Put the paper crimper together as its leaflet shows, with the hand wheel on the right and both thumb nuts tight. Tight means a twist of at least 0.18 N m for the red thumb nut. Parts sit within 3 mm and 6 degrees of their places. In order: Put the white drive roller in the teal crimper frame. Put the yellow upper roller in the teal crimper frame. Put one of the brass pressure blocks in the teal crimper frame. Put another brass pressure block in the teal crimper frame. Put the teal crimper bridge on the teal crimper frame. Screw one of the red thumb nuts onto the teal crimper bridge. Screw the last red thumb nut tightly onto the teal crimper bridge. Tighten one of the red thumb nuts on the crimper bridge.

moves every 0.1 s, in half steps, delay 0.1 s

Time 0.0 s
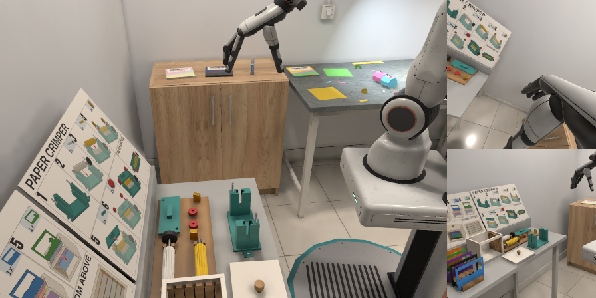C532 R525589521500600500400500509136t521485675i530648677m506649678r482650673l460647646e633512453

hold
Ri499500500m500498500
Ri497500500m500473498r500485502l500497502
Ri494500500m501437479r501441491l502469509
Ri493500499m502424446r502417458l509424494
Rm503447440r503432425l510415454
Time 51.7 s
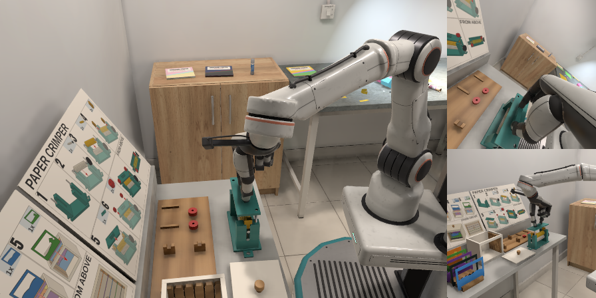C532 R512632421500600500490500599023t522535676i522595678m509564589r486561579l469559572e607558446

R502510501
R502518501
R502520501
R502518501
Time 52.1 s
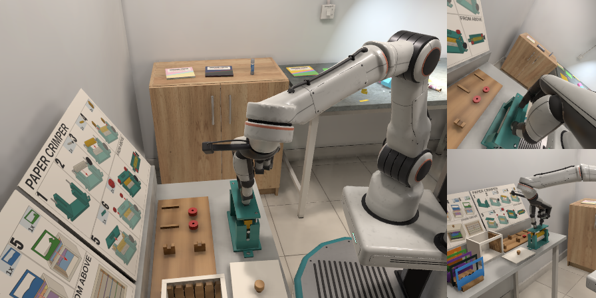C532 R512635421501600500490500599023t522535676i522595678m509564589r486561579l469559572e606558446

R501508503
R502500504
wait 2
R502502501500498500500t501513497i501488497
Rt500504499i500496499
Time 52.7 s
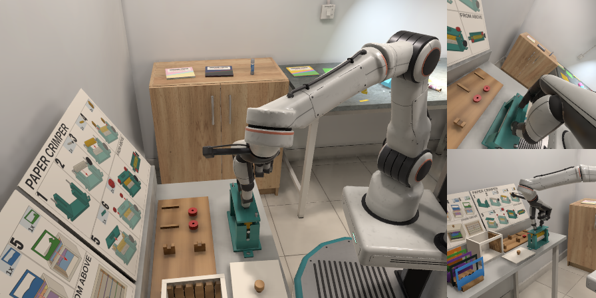C532 R512637421500600500489500599023t522535676i522594678m509564589r486561579l469559572e606558446

Rt500499500i500501500
R502496501t500499500
R499478502t500498500i500502500
R492460502498496499500t500498500i500502500
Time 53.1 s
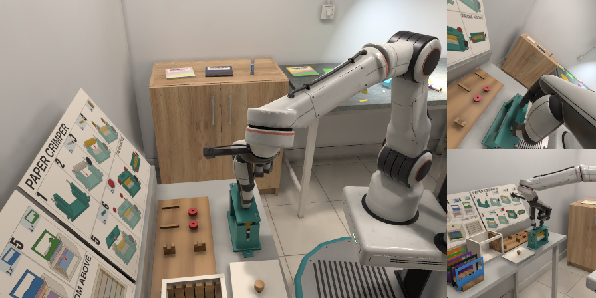C532 R512636421500600500489500599026t522533676i521596678m509564589r486561579l469559572e606558445

R464472502498474499500t500496500i500505500m500500501r500500501l500500501
R431498504500452500500t500498500i500505500m500499507r500500504l500499502
R412518504499440502500i500504500m500497510r500499506l501497507
R408522502499436502500m500498511r500497510l501498505
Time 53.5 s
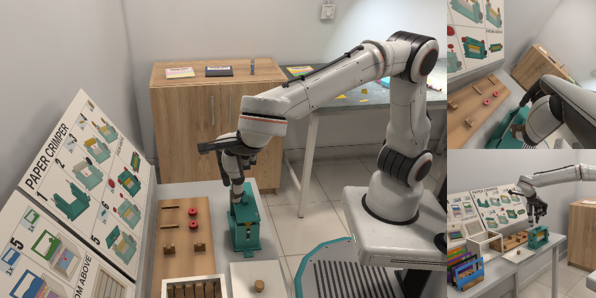C532 R501633422502600500465500594031t521530676i521601678m509563594r486561582l469558574e605559446

R408530502500438504500m500500508l501498507
R416538502499442506500m500501505r500499503l501499505
R438554503497454505500m499500503r500500503l501499505
R461566503497472505500
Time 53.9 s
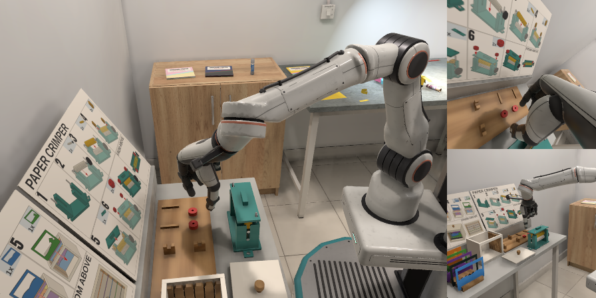C532 R482641422502600501428501570031t521530676i522603678m509562604r486558590l470555582e601560447

R483562502497488505500m500500501l500500502
R495548501r500499502
R502526501500498504500
R502508501
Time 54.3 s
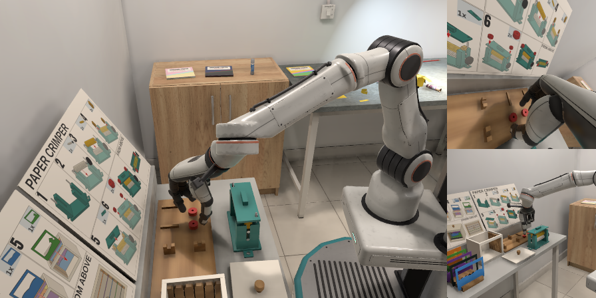C532 R479653422502600501422501563031t521530676i522603678m509562605r486558594l470555585e598561447

hold
hold
R503512502t500502500i500498500
R503524502497500501500t500504500i500496500
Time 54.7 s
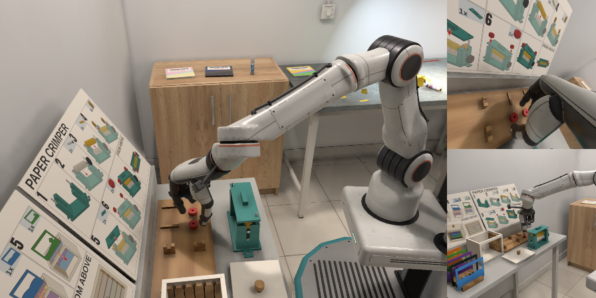C532 R478654422500600501422500563031t521530676i522603678m509562605r486557594l470555585e598561447

R502532501
R501530503t500503500i500496500
R502520501t500503500i500496500
Ri500496500
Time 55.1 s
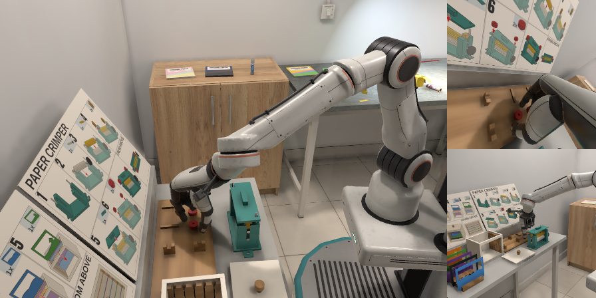C532 R479661422501600500422501563025t522534676i522599678m509562605r486557594l470555585e597562446

Rt499503500
Rt500502500i500497500r500500499
Rt500500501i499499500r499500500
Rt500503500i499496500
Rt500504500i500496500
Rt500505500i500495500
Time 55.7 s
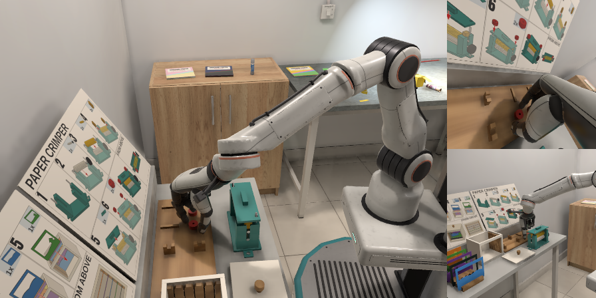C532 R479661422500600500422500563020t521537677i521594678m509562605r486557594l470555585e596562446

Rt500504500i500495500
Rt500504500i500495500
Rt500504500i501495500
Rt500501500i500499500
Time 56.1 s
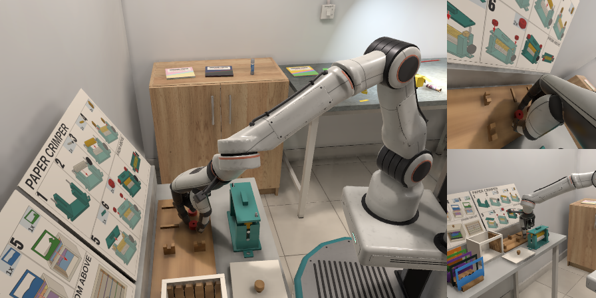C532 R479661422500600500422500563011t522543677i522588678m509562605r485557594l469555585e596562446

Rt500503499i500495498m500500499r500500499l501500499
Rt500508498i501490497m500500496r500500496l501501497
R502494504t501512496i502488496m500499495l501501496
R502470504m500500495r500500496l501501496
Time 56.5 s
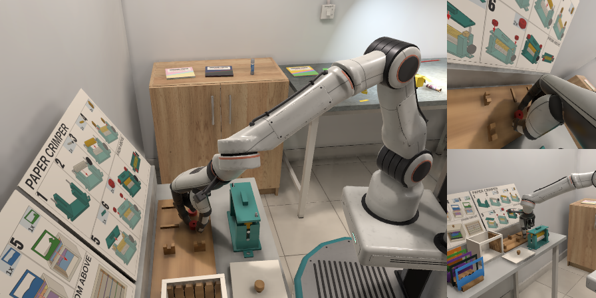C532 R479661422500600500422500563009t521543677i522586678m509562604r485557592l470555583e596562446

R502442501t501513497m500500495r500500496l501501496
R502418501i501489497m500500496r500501496
R502412501m500500496r500501496l500501497
R507408500500494500500m500500496r500501496l500501497
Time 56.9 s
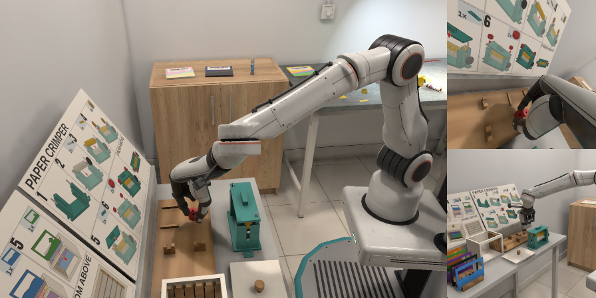C532 R479651422500600500422500563008t521544676i522586678m509562597r486557587l470557578e599561447

R514410496500486500500
R531418490501468498500t501511497m500500496r500501496l500501497
R546436485501452498500
R554462483498442499500m500501497r500501497l500501498
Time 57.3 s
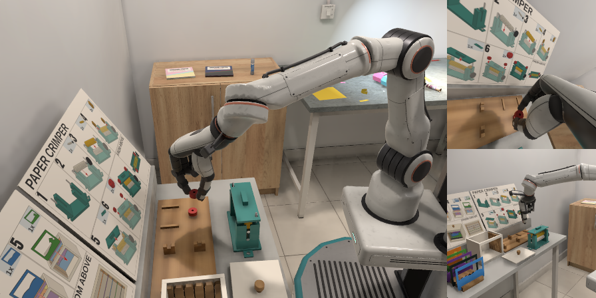C532 R482632420500600500415500552008t521545676i522586678m510562593r486558583l469558575e606557451

R558484480497436501500
R560496480497432501500m500502498r499502499
R560498480497434501500
R558500480498436499500
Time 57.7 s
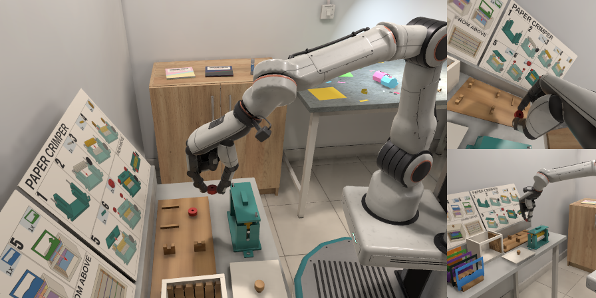C532 R494627416500600501400500508009t521545676i522586678m510564590r486559580l469559573e622553458

R558500480498438499500
R555500481496440500500
R554500483497442498500
R552500482497442498500
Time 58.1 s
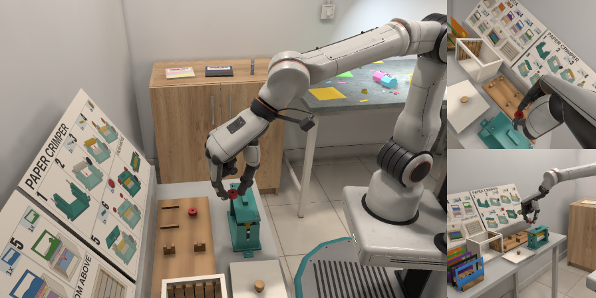C532 R506627411500600502408500461009t521545676i522586678m510565589r485560580l469559573e632552463

R555504481497440498500
R549514484497448498500
R528532491498468496500
R513536498498486496500
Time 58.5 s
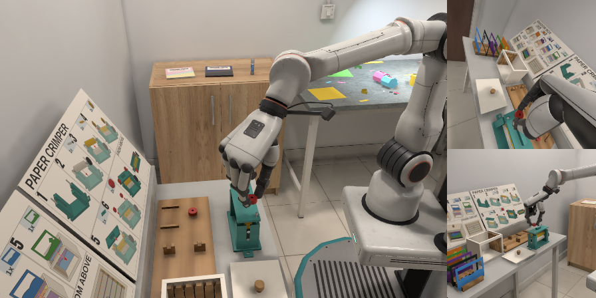C532 R517628407499600501432500427009t521545676i522586678m510565589r485560580l469559573e635553464

hold
R502504501498498499500
Rt502509497i502490497r500501499
R502500501t501506499i501494499l500500499
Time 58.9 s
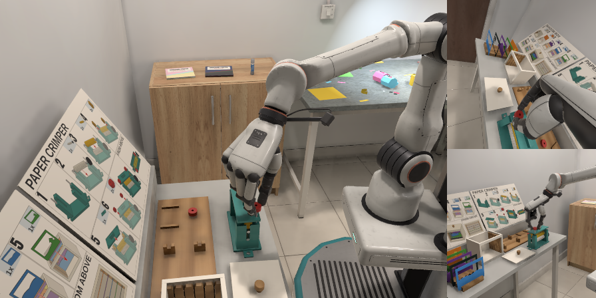C532 R518633406500600500437500422009t521545676i522586678m510565589r485560580l469559573e634552463

Rt501504499i501495499m499499501r500501500l501500500
Rm499499502r500500501l501499501
R502500501500502500500m500499503r500499502l501499502
R503504499
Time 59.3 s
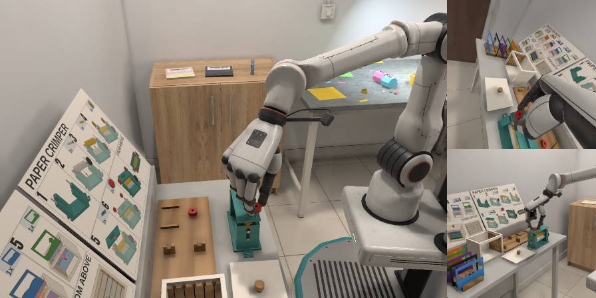C532 R519633406500600500438500422010t522544676i522587678m509564590r486561580l469559573e634552463

R503506499
R502510501
R502512501
R502510501500502500500
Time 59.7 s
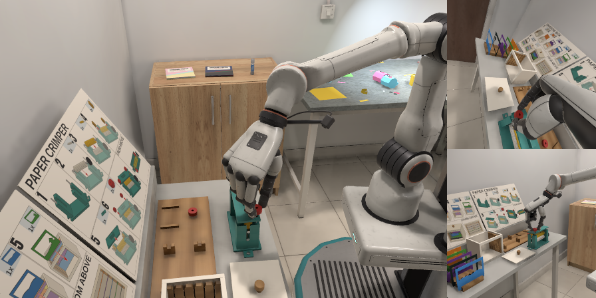C532 R519635406500600500437500422010t522544676i522587678m510563592r486560582l469558574e634552463

R502504501500520500500
R501502503500540500500t501506499r500500501
R501502503500548500500t501507499i500492498m500500499r500501500
R499502502502548501500t502508498i501491497r500501498l501501499
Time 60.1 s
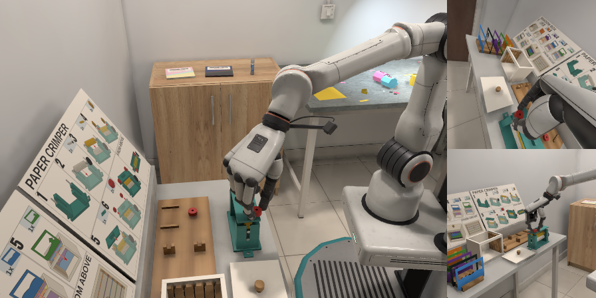C532 R519636406501600500426501432009t522544676i522587678m510563592r486560582l469558574e636553464

R501502503502546501500t501509498i501489497m500501498
R501502503502548501500t502511497i502489497
R501502503502548501500i502488497l500500499
R501502503502550501500i502488496
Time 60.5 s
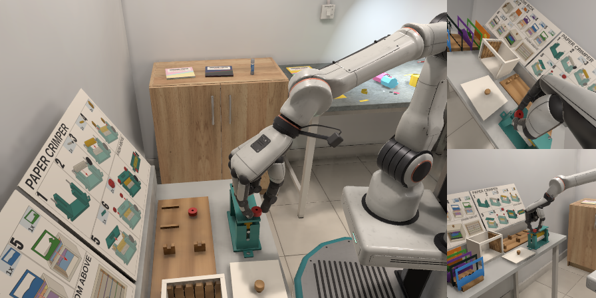C532 R519636406501600500407501463009t522545676i522586678m510564590r486561580l469559573e639553466

R501500503502540501500t501511497m500500499
R499500502502522501500r499501499
hold
R502500501
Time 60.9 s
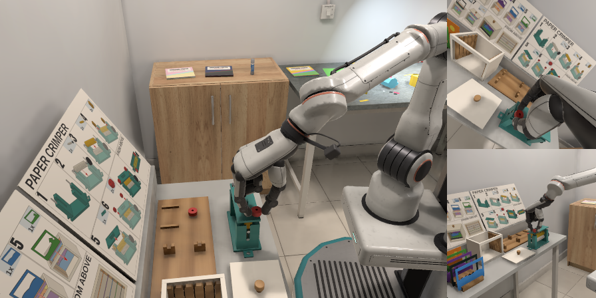C532 R518636406500600500401500490009t522545676i523586678m510564589r486561580l469559572e639553467

hold
Rt501506498i501494498
R501500503500498500500t500501500i500499500
R504500505t500499500i500501500
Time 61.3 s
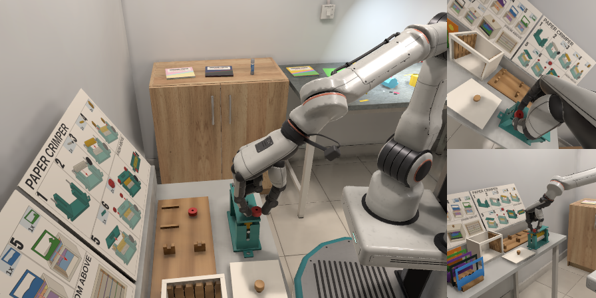C532 R518636406500600500401500490010t522544676i523586678m510564589r485561579l469559572e638553466

R513498505t500498500i500501500
R521498508t500498500i500501500
R530498508t500497500i500500499
R532500512t500492500i500503498m500499505r500499502l500499502
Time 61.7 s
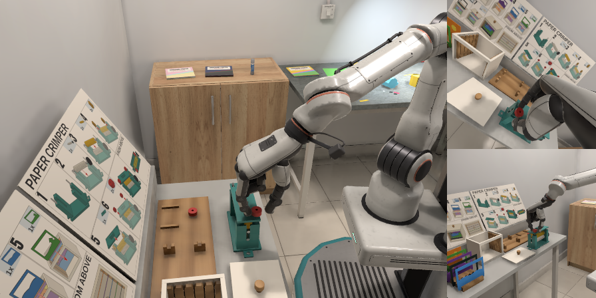C532 R521636407500600500401500489017t522542676i522596679m510564589r485561579l469559572e640553468

R532500521t500489500i500503497m500498510r500500505l501497507
R529502529t500492500m499497511r500498506l501498505
R525500529i501491498m499500508r501495506l502497505
R524498519i502488499m499500506r501497506l502498504
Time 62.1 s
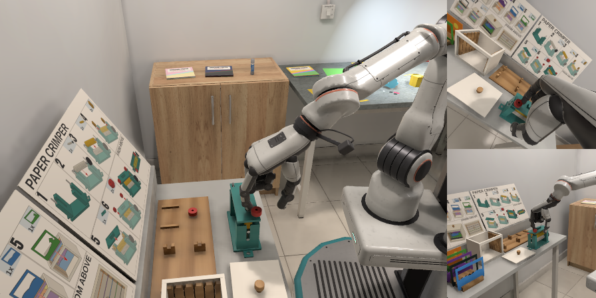C532 R526636411500600500401500489032t522532676i520610678m509561600r485559585l469557578e646554471

R523498504i502489499r500498505l501498504
R519498491i501491499m500500503
R511500481i500496500r500500503l500501502
R503500474
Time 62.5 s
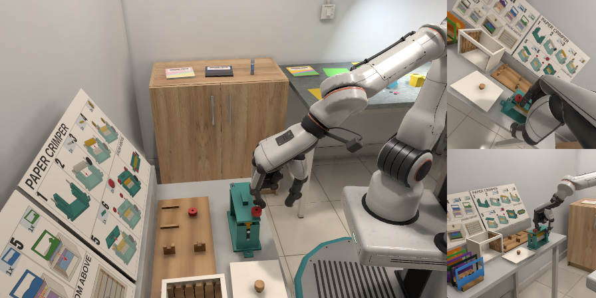C532 R531635411500600500401500489026t522532676i522597676m509561605r486556591l470554582e650555474

R496500472i500502501r500501502l501501502
R489502471i500505502
R486502473i499509503l500500501
R483502478i498513503
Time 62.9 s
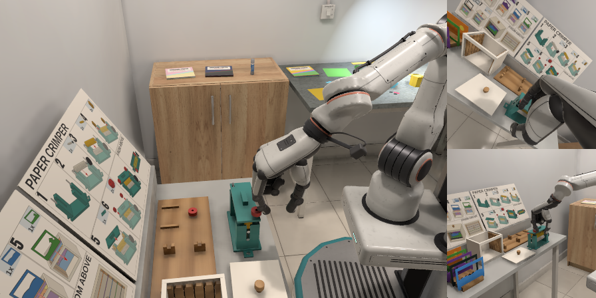C532 R530635406500600501401500489023t522532676i523590676m509562605r486557593l470555584e647554473

R479502488i498516503
R479502500i498518502
R484502512i498516501
R490500522i497512501
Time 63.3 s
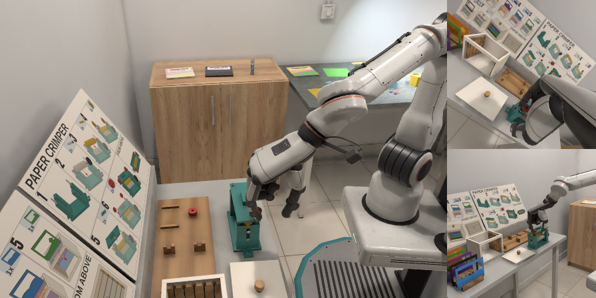C532 R527636403500600501401500489027t522532676i523599678m509562605r486557594l469555585e643553470

R493500528i497506500
R500500532i498499500
R507500532i499495499
R512498530i500491499
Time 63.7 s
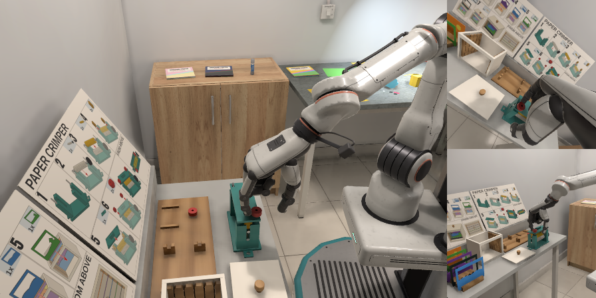C532 R525636408500600500401500488035t522532676i520614679m509562605r486557594l469555585e644554470

R518500529i501488499
R521500519500502500500i501486499
R522500506i502487499
R517498494i501490499
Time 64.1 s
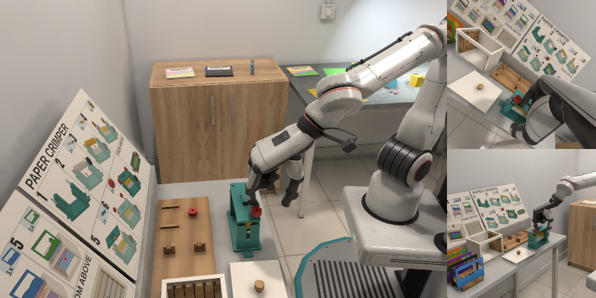C532 R529636413500600500401500490030t522532676i520604678m509562605r486557594l469555585e649555473

R510498483
R502500476
R497500470i501500500
R489500471i501504501
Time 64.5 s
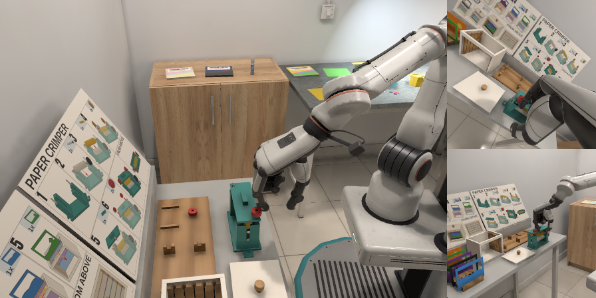C532 R531636410500600500401500490025t522532676i521594677m509562605r486557594l469555585e649555474

R486502473i500508502
R482502480i499512503
R479502488i498514503
R480502498i498517503
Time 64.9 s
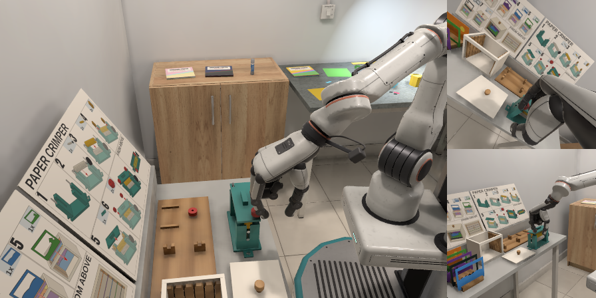C532 R529636404500600501401500490023t522532676i523590676m509562605r486557594l469555585e644554471

R484500512i498515501
R487500522i498512501
R492500530i497508500
R499500534i497501500
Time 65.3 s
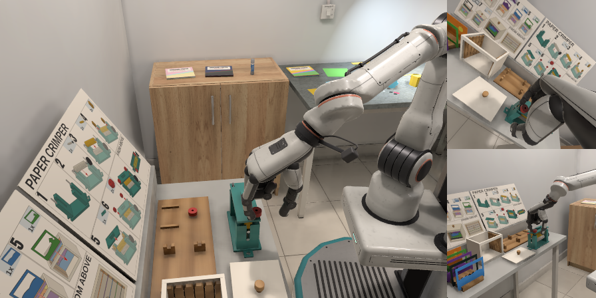C532 R525636405500600500401500489033t522532676i522610679m509562605r486557594l469555585e643553470

R508500535i498496499
R514500531i499492499
R518500529i500488499
R519498518i501487499
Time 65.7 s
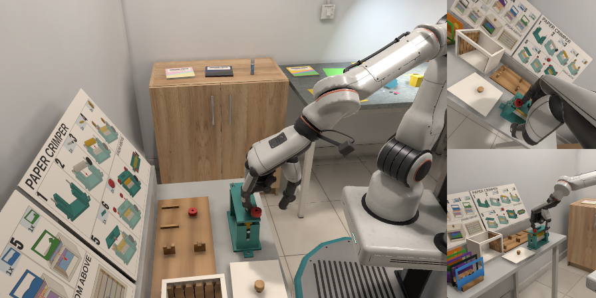C532 R527636411500600500401500489034t522532676i519613679m509562605r486557594l469555585e646554471

R522498506i502487499
R517498494i502491499
R510500483i501493499
R501500475
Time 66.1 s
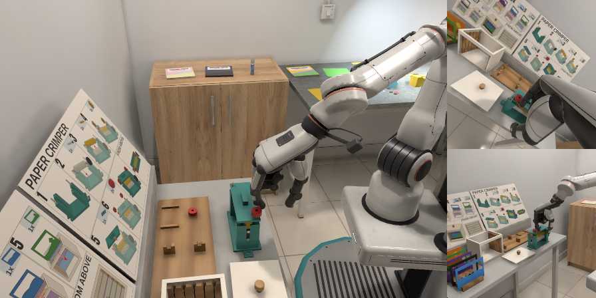C532 R530636412500600500401500490028t522532676i521600678m509561605r486557594l469555585e650555474

R496500472i501500500
R491502472i500504501
R486502473i500508502
R483502478i499511503
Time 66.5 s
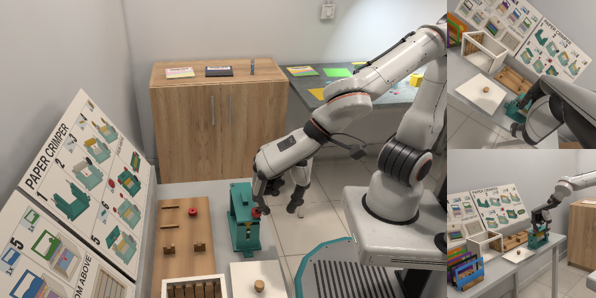C532 R530636406500600500401500490023t522532676i522591676m509562605r486557594l469555585e647554473

R479502488i499514503
R479502500i498516503
R484502512i498514501
R488500521i498511501
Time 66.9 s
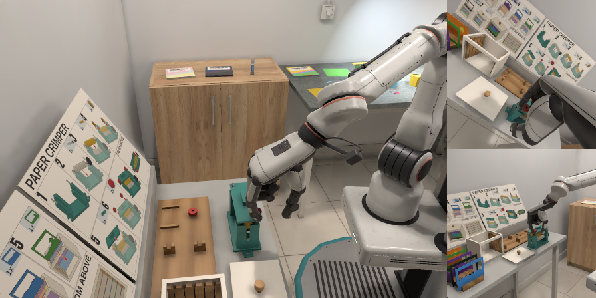C532 R527636403500600501401500489028t522532676i523600678m509562605r486557594l469555585e643553470

R492500530i497508500
R499500534i497501500
R508500535i498495499
R513500533i499491499
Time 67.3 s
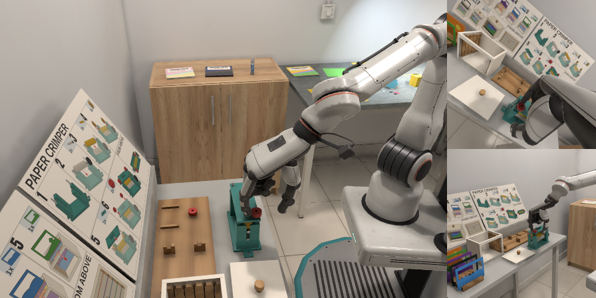C532 R525636408500600500401500489035t522532676i520614679m509562605r486557594l469555585e644554470

R518500529i500488499
R519500518i501486499
R521500508i502487499
R517498494i502490499
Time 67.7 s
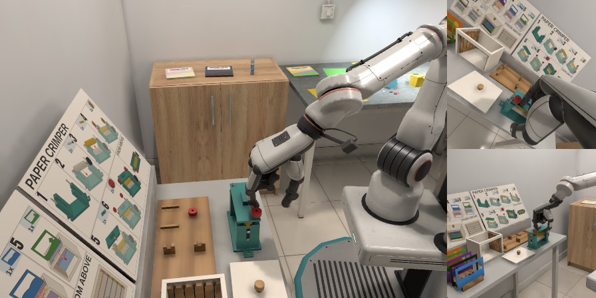C532 R529636413500600500401500490030t522532676i520604678m509561605r486557594l469555585e649554473

R510498483
R502500476i501499500
R496502472i500503501
R491502472i500506501
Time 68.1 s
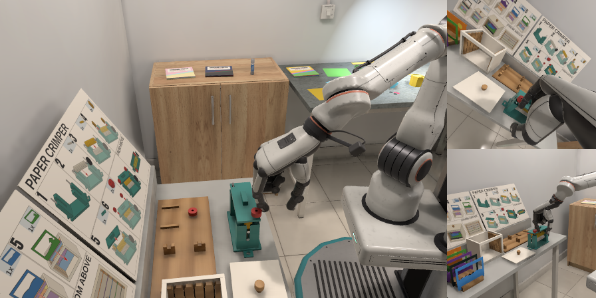C532 R531636410500600500401500490025t522532676i522594677m509561605r486557594l469555585e649555474

R486502473i499510502
R480502479i499513502
R478502487i498516502
R478502499i498518502
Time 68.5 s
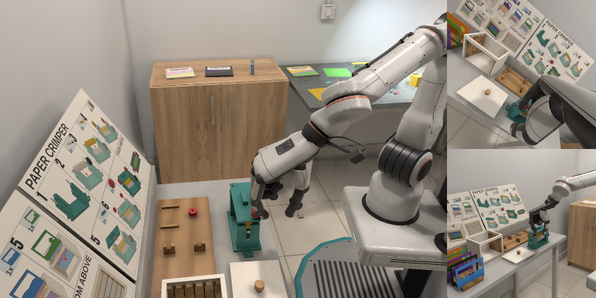C532 R529636403500600501401500489024t522532676i523593677m509562605r486557594l469555585e644554471

R483500513i498514502
R490498522i498509501
R495500529
R486500524i498499500
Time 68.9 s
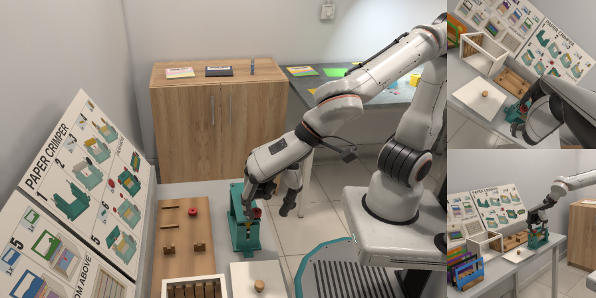C532 R525636405500600500401500489034t522532676i521611679m509562605r486557594l469555585e643553470

R462500513i499494500
R455500502i500492499
R474500501i501493499
Ri501494499
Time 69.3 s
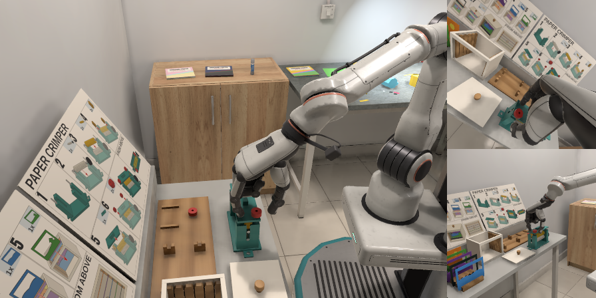C532 R518637407501600500401501489031t522532676i521606678m509562605r486557594l469555585e639553467

hold
hold
R501476503t500503500i500496500
R494454506500498500500i500496500
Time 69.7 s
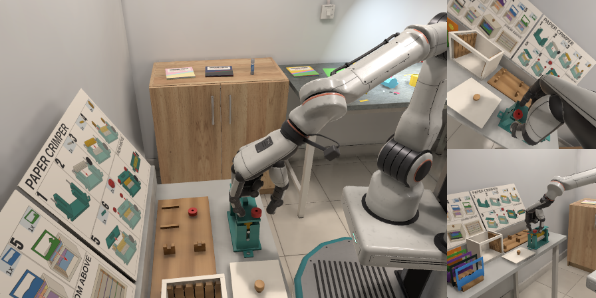C532 R518637407500600500401500489029t522532676i522602678m509562605r486557594l469555585e639553467

R471460522500492500500t500503500i500496500
R446482540501486498500t500502500i500497500
R428496553500480500500t500513497i501487497m500500497r500500497l501501497
R419502559499478502500t500501500i500498500m500500501r499500500l501500500
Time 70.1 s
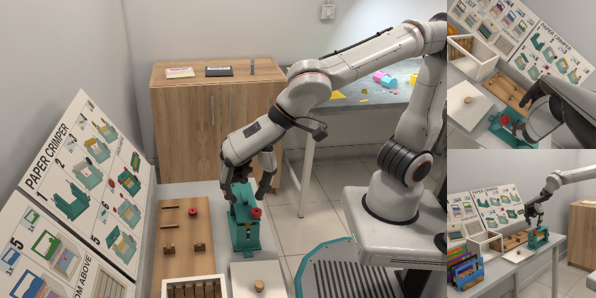C532 R512630411501600501401501484024t522535676i522598678m509562605r486557594l469555585e637553465

R416504560499478502500t501508498i501491498m500500498r500500498l501500498
R415504562499478502500t500494502i499506502m500500502r500500502l500500502
R419510559499478502500l500500501
R422520559499478502500
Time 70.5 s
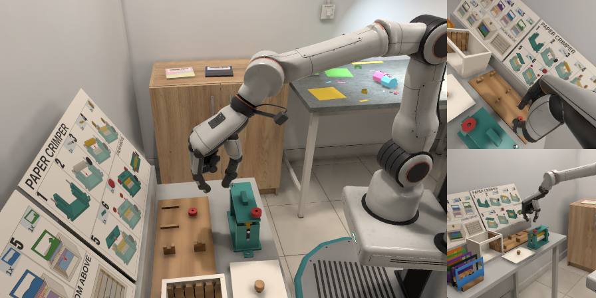C532 R492631425501600501406501465017t522539676i522594678m509561604r486557593l470555584e624553461

R435538548499482502500
R447556539499486502500
R469570526500492504500
R484576516
